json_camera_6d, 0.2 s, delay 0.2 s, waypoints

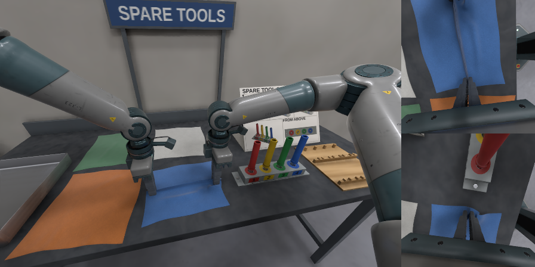R 56 170 554, 0 85 52, 21 51 -83, 8. L -166 196 512, 1 85 52, 21 51 -83, 4. Base. Head -11 32. Camera 450, 0 -85 -53
{"right": {"position": [0.056, 0.170, 0.554], "rotation": [0.978, -0.110, 0.178, 0.210, 0.513, -0.832], "gripper": 0.008}, "left": {"position": [-0.166, 0.196, 0.512], "rotation": [0.977, -0.116, 0.179, 0.213, 0.510, -0.833], "gripper": 0.004}, "base": [0.000, 0.000, 0.000], "head": [-0.201, 0.550]}

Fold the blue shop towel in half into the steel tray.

{"right": {"position": [0.056, 0.164, 0.550], "rotation": [0.976, -0.117, 0.184, 0.218, 0.510, -0.832], "gripper": 0.008}, "left": {"position": [-0.166, 0.189, 0.508], "rotation": [0.977, -0.116, 0.180, 0.215, 0.511, -0.832], "gripper": 0.001}, "base": [0.000, 0.001, 0.000], "head": [-0.215, 0.547]}
